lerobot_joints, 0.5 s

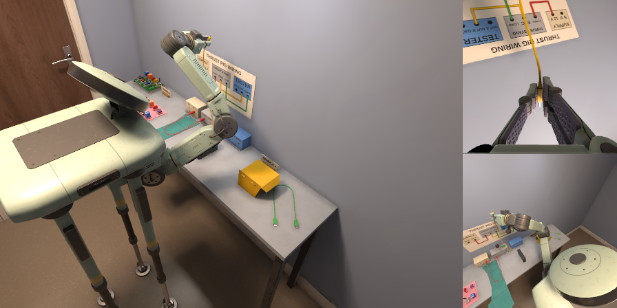R joints 29 114 -26 102 -114 105 -113, 652 163 545, 89 34 -30, -23 91 33, 9. Torso joints 545. Base. Camera -142 -830 1044, 53 52 -67, 74 -67 5
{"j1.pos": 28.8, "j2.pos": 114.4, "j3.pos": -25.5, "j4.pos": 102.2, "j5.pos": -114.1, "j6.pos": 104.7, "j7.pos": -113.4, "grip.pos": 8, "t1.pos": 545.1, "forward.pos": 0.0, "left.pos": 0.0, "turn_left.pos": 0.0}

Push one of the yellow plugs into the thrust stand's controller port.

{"j1.pos": 28.8, "j2.pos": 114.4, "j3.pos": -25.5, "j4.pos": 102.2, "j5.pos": -114.1, "j6.pos": 104.7, "j7.pos": -113.4, "grip.pos": 0, "t1.pos": 545.1, "forward.pos": 0.1, "left.pos": 0.0, "turn_left.pos": 0.0}
